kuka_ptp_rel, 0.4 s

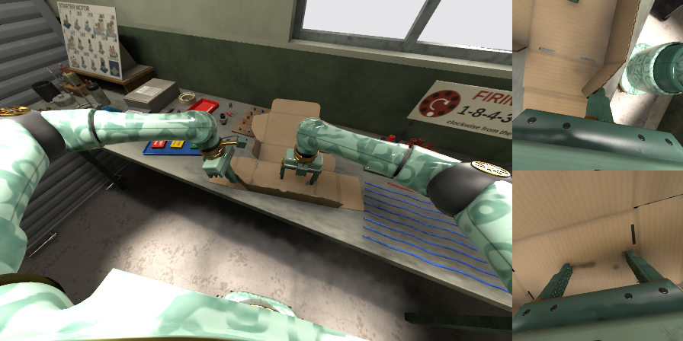R joints 82 14 -91 75 103 -96 93, 535 -49 15, 4 0 -100, -2 -100 0, 96. L joints 88 49 -97 106 111 -73 -15, 460 163 49, -2 -33 -95, -100 1 1, 0. Torso joints 301. Base. Camera 152 16 511, 61 13 -78, 22 -98 0

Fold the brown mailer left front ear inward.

R: GRIP(96.0)
L: PTP_REL {A1 1.36, A2 -8.87, A3 0.34, A4 -6.42, A5 0.53, A6 -1.77, A7 3.84}
L: GRIP(0.2)
